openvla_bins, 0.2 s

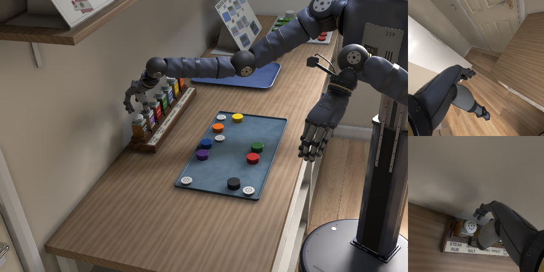R -246 -91 1761, 6 84 54, -83 -26 49, 52, tips 16 14 124, 23 82 125, 7 81 125, -10 41 60, -22 40 55. L 284 19 1181, 7 84 54, 71 -42 56, 96, tips 15 12 123, 21 -106 124, 4 -106 125, -13 -107 122, -28 -104 102. Base. Camera 1882, -7 -84 -54

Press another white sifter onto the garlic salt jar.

143 132 105 128 125 126 133 128 128 128 128 127 128 128 128 128 128 128 131 129 127 131 128 128 128 128 128 128 255 128 128 128 128 128 128 128 128 128 128 128 128 128 128 128 128 128 128
